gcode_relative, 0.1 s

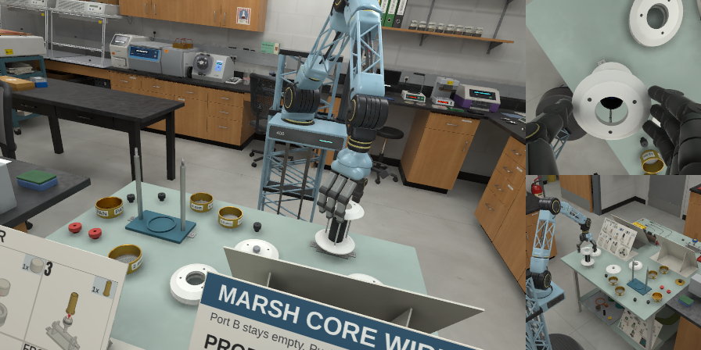R 678 236 170, 0 -1 -100, 85 -52 0, 118, tips 0 -74 176, 30 60 178, 0 67 178, -30 60 178. Base. Camera 1526 151 619, -89 -17 -43, -24 96 11

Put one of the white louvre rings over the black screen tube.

G91 G1 X0.3 Y0.1 Z-3.0 A0.0 B0.0 C0.0 S103.2
